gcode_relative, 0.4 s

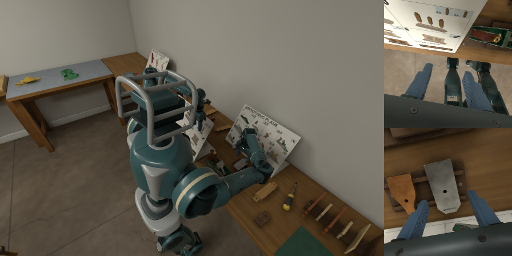R 546 -27 918, -1 1 -100, -4 100 1, 64. L 349 200 1122, 0 1 -100, -10 -100 -1, 50. Base. Camera -166 -477 1826, 44 62 -65, 82 -57 0

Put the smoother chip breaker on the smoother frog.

T1 G91 G1 X1.7 Y-5.8 Z-22.6 A0.3 B-0.6 C0.5 S59.9
